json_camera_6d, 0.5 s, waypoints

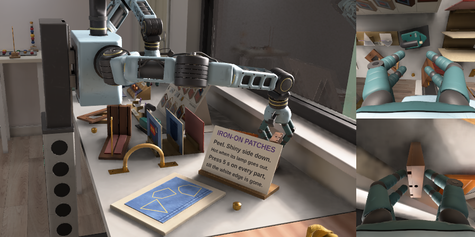R 332 70 1376, 8 85 52, -90 -16 40, 35, tips 19 -26 131, 19 26 131, -19 26 131, -19 -26 131. L -111 -155 1670, -5 92 38, 29 37 -88, 40, tips 19 28 131, 19 -28 131, -19 -28 131, -19 28 131. Base. Camera 603, 3 -95 -32
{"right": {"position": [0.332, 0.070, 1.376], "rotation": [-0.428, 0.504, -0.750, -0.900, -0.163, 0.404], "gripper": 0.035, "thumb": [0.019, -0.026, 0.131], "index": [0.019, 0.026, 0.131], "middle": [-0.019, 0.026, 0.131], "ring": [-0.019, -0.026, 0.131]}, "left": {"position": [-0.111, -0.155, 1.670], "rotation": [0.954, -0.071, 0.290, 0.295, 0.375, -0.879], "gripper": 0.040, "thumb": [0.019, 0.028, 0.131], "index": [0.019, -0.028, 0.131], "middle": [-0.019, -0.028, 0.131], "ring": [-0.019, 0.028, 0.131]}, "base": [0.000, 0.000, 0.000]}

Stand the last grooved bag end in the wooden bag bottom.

{"right": {"position": [0.331, 0.084, 1.381], "rotation": [-0.429, 0.505, -0.749, -0.900, -0.162, 0.406], "gripper": 0.023, "thumb": [0.019, -0.019, 0.131], "index": [0.019, 0.019, 0.131], "middle": [-0.019, 0.019, 0.131], "ring": [-0.019, -0.019, 0.131]}, "left": {"position": [-0.111, -0.155, 1.671], "rotation": [0.954, -0.070, 0.290, 0.295, 0.375, -0.879], "gripper": 0.040, "thumb": [0.019, 0.029, 0.131], "index": [0.019, -0.028, 0.131], "middle": [-0.019, -0.029, 0.131], "ring": [-0.019, 0.029, 0.131]}, "base": [0.000, 0.000, 0.000]}
